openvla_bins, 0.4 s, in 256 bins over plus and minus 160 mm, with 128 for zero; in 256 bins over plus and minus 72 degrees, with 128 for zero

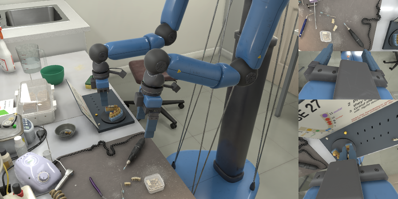R -192 10 1182, 1 84 54, -21 -53 82, 9. L -14 82 907, -16 86 48, -27 -51 82, 94. Base. Camera 716, -1 -85 -53

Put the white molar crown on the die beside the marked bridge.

126 131 126 128 128 128 0 128 128 128 128 128 128 255 128 128 128
